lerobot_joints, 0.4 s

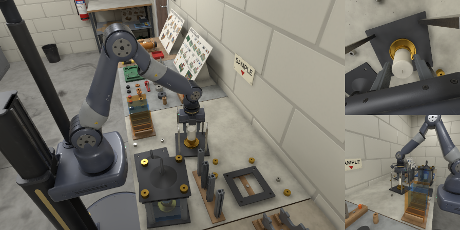R joints -4 36 93 0 50 -73, 489 31 940, 0 0 -100, 98 -22 0, 47. Torso joints 535. Base. Camera 257 -685 1652, 16 76 -63, 97 -24 -5
{"j1.pos": -4.1, "j2.pos": 36.2, "j3.pos": 93.5, "j4.pos": -0.1, "j5.pos": 50.4, "j6.pos": -73.1, "grip.pos": 43, "t1.pos": 535.3, "forward.pos": 0.0, "left.pos": 0.0, "turn_left.pos": 0.0}

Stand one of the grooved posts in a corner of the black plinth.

{"j1.pos": -4.0, "j2.pos": 33.7, "j3.pos": 92.4, "j4.pos": -0.1, "j5.pos": 54.1, "j6.pos": -72.7, "grip.pos": 43, "t1.pos": 535.3, "forward.pos": 0.1, "left.pos": 0.0, "turn_left.pos": 0.0}
